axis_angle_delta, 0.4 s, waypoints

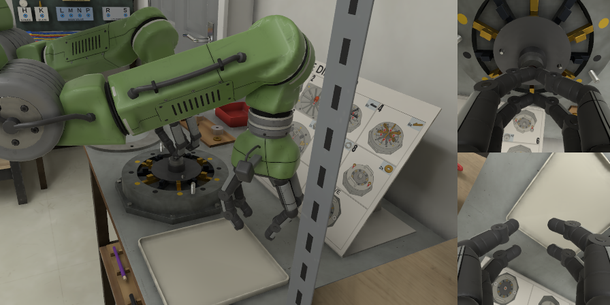R 476 -229 111, 0 0 -100, -75 67 0, 33, tips 19 -25 147, 18 25 146, -18 25 146, -18 -25 146. L 420 69 93, 25 12 -96, -40 92 1, 0, tips 18 6 143, 18 -3 144, -18 -5 145, -18 5 145. Base. Camera 257 -685 472, 30 84 -44, 95 -31 6

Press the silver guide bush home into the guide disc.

right position: 0.1 0.0 0.0; rotation: 0.26 0.97 0.01 0.2; gripper: 3.3; thumb: 0.0 0.0 0.0; index: 0.0 0.0 0.0; middle: 0.0 -0.1 0.0; ring: 0.0 0.0 0.0
left position: 0.0 0.0 -1.2; rotation: -0.02 -0.49 0.87 0.3; thumb: 0.0 -1.4 -1.0; index: 0.0 2.2 -1.6; middle: 0.0 2.3 -1.8; ring: 0.0 -2.4 -1.9
base: 0.0 0.0 0.0
